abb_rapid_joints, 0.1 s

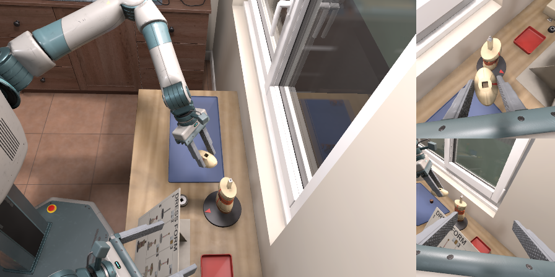R joints 42 39 -12 131 -120 82 4, 629 -190 401, 71 56 -43, 67 -72 17, 128. L joints 113 40 -124 110 -103 44 48, 686 172 239, 43 -23 -87, -47 -88 0, 52. Torso joints 722. Base. Camera 666 -423 1189, 2 58 -81, 99 9 8
T_ROB_R: MoveAbsJ [41.7,38.5,-11.8,131.4,-120.0,81.6,3.8], vmax, fine, tool0;
T_ROB_R: g_MoveTo 128.0;
T_ROB_L: MoveAbsJ [112.6,39.9,-124.1,109.7,-103.0,44.3,48.3], vmax, fine, tool0;
T_ROB_L: g_MoveTo 52.3;
Set_torso [722.0];
Set_base [0.0,0.0,0.0];

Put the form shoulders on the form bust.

T_ROB_R: MoveAbsJ [41.6,38.5,-11.8,131.4,-120.1,81.5,3.8], vmax, fine, tool0;
T_ROB_L: MoveAbsJ [113.2,40.0,-122.3,105.2,-89.1,41.4,24.1], vmax, fine, tool0;
T_ROB_L: g_MoveTo 42.8;
Set_base [-0.1,0.1,0.0];
